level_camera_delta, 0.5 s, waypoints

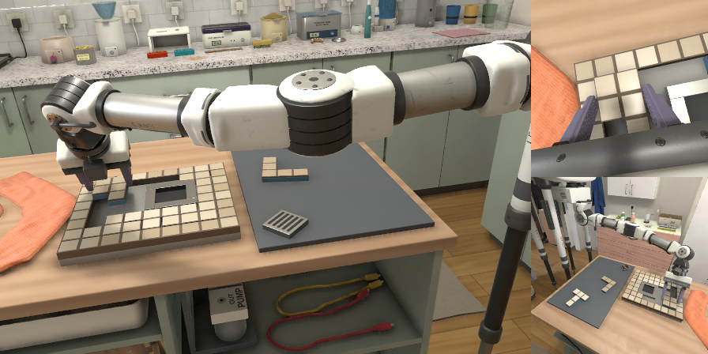R -317 375 751, -10 84 54, 98 0 19, 61. Base. Camera 426, -2 45 89, 100 5 0

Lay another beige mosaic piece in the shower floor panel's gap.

R501507500500500500490 B500500500
